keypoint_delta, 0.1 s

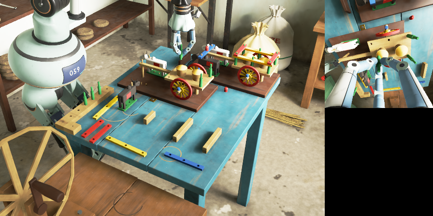R 66 669 1311, 0 100 0, 29 0 -96, 8, tips 0 -13 146, 10 6 147, -10 6 147. Base. Camera 849, 0 58 81, 100 1 0

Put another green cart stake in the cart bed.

R541516503501500490502500508t500503499i496497498m505497498
